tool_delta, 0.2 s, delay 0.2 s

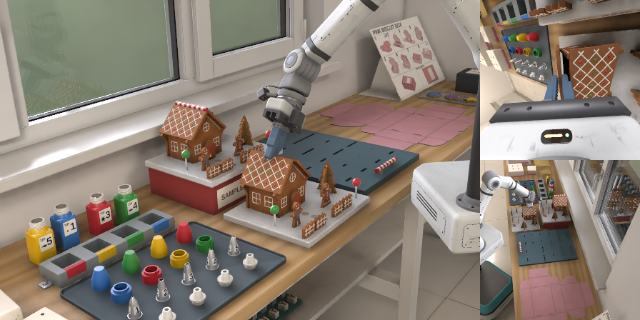R 55 486 1270, -36 81 -46, 51 58 63, 9. Base. Camera 639, -1 36 93, 100 4 0

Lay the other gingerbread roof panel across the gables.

R500500498500500500504 B500500500
